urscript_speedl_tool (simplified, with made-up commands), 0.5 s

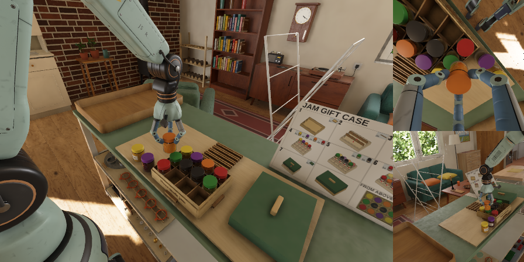R -85 372 517, 0 100 1, -88 0 48, 41, tips 0 -28 146, 25 14 146, -25 15 146. Base. Camera 533, 2 55 84, 100 -4 0

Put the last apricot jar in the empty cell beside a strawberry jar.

speedl(in_tool([0.124, -0.120, 0.004, -0.01, 0.00, -0.02]), a=5)
rq_move(209)
set_thumb([0.000, 0.000, 0.000])
set_index([0.000, 0.000, 0.000])
set_middle([0.000, 0.000, 0.000])
set_base([0.000, 0.000, 0.000])
